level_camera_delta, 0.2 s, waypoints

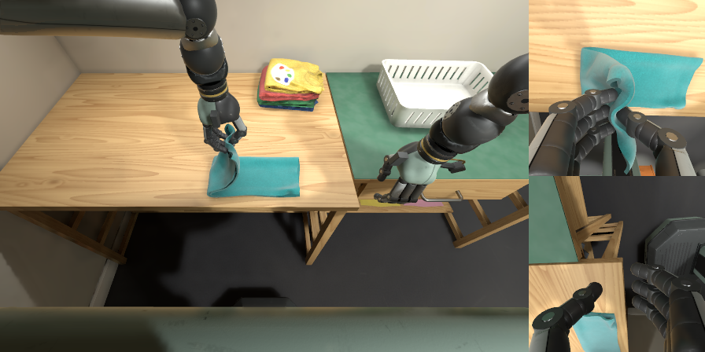R 299 481 302, -14 98 10, -1 10 -100, 35, tips 0 -27 145, 23 26 147, 0 26 147, -23 26 147. L -96 436 412, 6 100 0, 100 -6 -1, 6, tips 0 8 142, 23 -8 145, 0 -15 147, -23 -8 144. Base. Head 0 55. Camera 596, 0 82 57, 100 1 0

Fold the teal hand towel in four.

R497499500500500499501t500500500i500500500m500500500r500500500 L497501500500500500494t500491496i500503499m500510497r500502499 B500477500 E500499
